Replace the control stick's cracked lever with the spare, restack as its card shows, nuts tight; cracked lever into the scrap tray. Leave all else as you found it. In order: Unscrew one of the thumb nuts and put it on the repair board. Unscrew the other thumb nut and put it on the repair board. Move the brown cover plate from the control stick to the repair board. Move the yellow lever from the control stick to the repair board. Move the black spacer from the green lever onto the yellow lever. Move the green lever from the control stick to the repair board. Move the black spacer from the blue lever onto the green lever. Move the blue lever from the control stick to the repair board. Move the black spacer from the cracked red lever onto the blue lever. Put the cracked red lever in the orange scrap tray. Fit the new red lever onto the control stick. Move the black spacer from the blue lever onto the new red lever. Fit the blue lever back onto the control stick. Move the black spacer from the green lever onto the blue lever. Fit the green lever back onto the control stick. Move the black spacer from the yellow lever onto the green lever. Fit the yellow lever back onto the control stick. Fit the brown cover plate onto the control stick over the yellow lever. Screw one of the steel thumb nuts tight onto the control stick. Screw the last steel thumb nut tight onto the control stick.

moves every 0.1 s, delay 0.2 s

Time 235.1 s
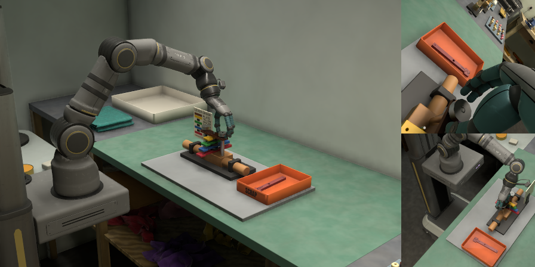C520 R516642643500600500563500422038t512514604i520565605m505565606e440572614

R500500500501437500500
R500500500501441500500
R501499499501447500500
R502498499501457499500
R503498500501472499500
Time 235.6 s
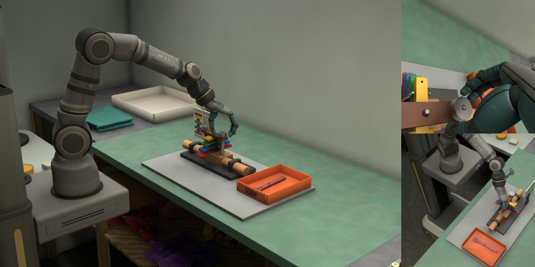C520 R515642643498600500600502502038t512514604i520565605m505565606e428565603

hold
hold
hold
R501500500500500500500
hold
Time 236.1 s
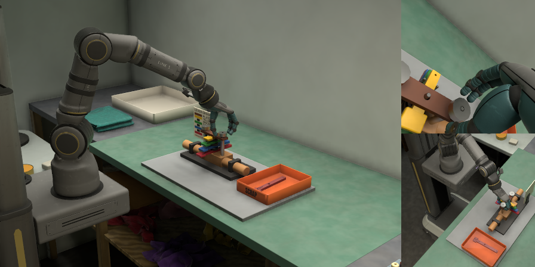C520 R515642643500600500591500541038t512514604i520565605m505565606e428565599

hold
R500501500t500502500i500498500m500498500
Rt500505500i500495500m500494500
Ri500495500
Rt500504500i500495500m500494500
Rt500504500i500495500m500494500
Rt500504500i500495500m500494500
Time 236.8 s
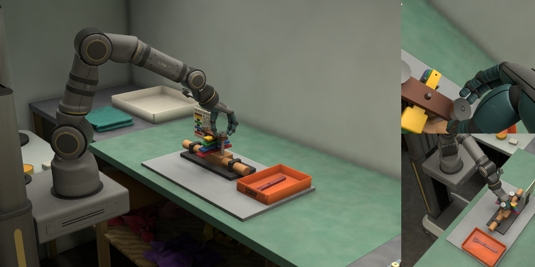C520 R515642643500600500591500541031t512517604i520561605m505560606e428565599

R501500500t500504500i500495500m500496500
Rt501500500i500499500m500498499
Rt501509498i500496499m500494498
R500501499500502500500t502519494i499492497m499490495
R500501499500512500500t502525491i498488496m499487494
R500500500500524500500t502523492
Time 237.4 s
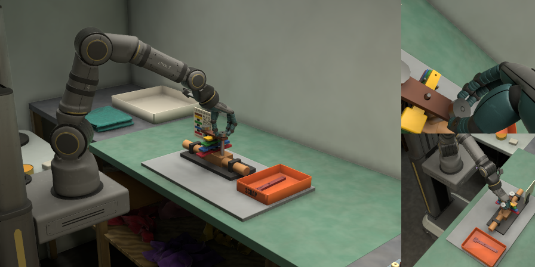C520 R516642643500600500591500541022t513521604i520555606m506555606e428565599

R500500500500532500500t502523492i498488496m500487495
R501499499500534499500t504523492
R501499498500526499500t507523492
hold
R501499499
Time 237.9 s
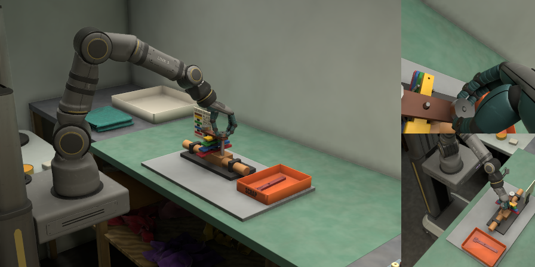C520 R515642643500600500600500507020t507523604i520554605m506556606e427565603

Rt511523492m498485494
hold
R500500500500501500500
hold
Rt511524492m500489495
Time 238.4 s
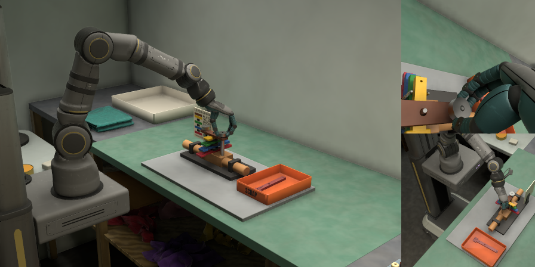C520 R516642643500600500600500499019t509522604i520554605m505553605e427565603

hold
R500499501t506512497i499494499m500494498
Rt499500500i500499500m499500500
Rt499499500i500501500m499501500
Rt500499500i500501500m500501500
Rt501498500i500502500m500501500
Rt501498500i500503500m500502500
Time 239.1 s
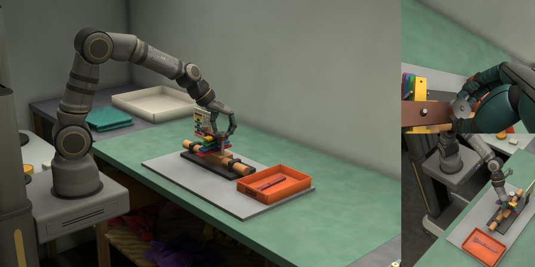C520 R516642643500600500600500498023t507520604i521556605m505556606e427565603

Rt503492500i499509500m500510499
Rt503494500i499507500m500511499
R501496500t503496500m500507499
R501490499t502499500m500501500
R496481497t502496500i500504500m500502500
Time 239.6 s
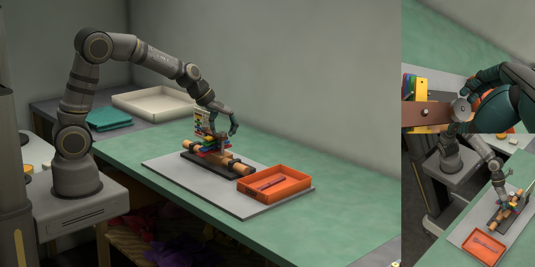C520 R515642643500600500600500498038t510514604i520564605m505565605e427565604

R488474492t501491500i500510500m500508500
R478468487t501486500i500515500m500514500
R468464481t500488500i500512500m500512500
R463463478t500492500
R462465477e448498489
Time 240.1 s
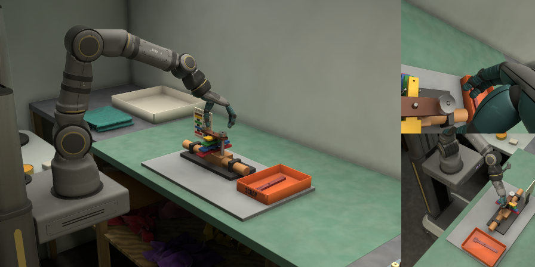C520 R511633640501600500600499498060t513504604i520576606m505576605e421563601

R468470480
R476477485
R485485491
R492493495
hold
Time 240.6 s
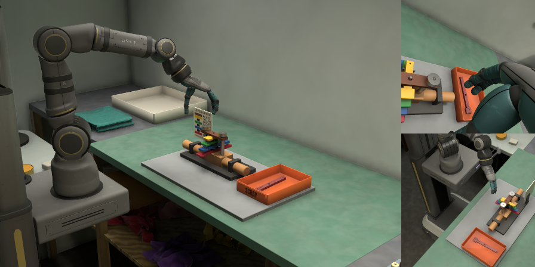C520 R497619632501600500600499498070t512498604i520580606m505580605e400562596

hold
R501500500
hold
hold
hold
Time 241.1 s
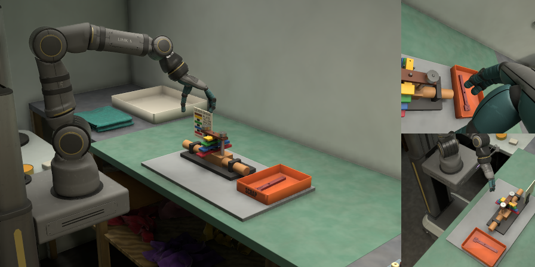C520 R496619631500600500600500498070t512498604i520580606m505580605e399562596

hold
hold
hold
hold
hold
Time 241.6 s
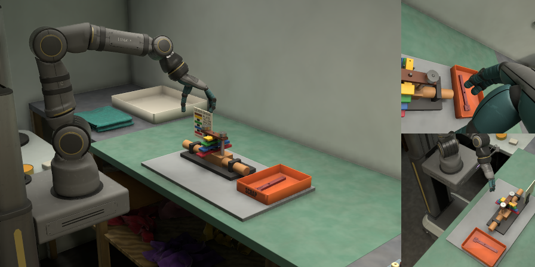C520 R496619631500600500600500498070t512498604i520580606m505580605e399562596

done
